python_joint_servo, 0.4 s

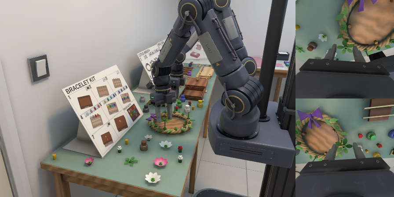R joints -35 31 -14 118 -18 40 37, 367 -82 99, 0 0 -100, 1 -100 0, 51. L joints -24 36 -6 115 -27 50 6, 366 124 79, -12 14 -98, -58 -81 -4, 51. Torso joints 505. Base. Camera 111 1046 549, 32 -88 -36, -94 -34 -1
right.servo_j([-0.612, 0.549, -0.237, 2.065, -0.311, 0.701, 0.648])
right.gripper.move(0.051)
left.servo_j([-0.426, 0.624, -0.109, 2.002, -0.467, 0.865, 0.098])
left.gripper.move(0.051)
torso.move(0.505)
base.move(0.000, 0.000, 0.000)

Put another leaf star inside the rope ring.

right.gripper.move(0.049)
left.servo_j([-0.420, 0.653, -0.115, 2.004, -0.476, 0.832, 0.106])
left.gripper.move(0.050)
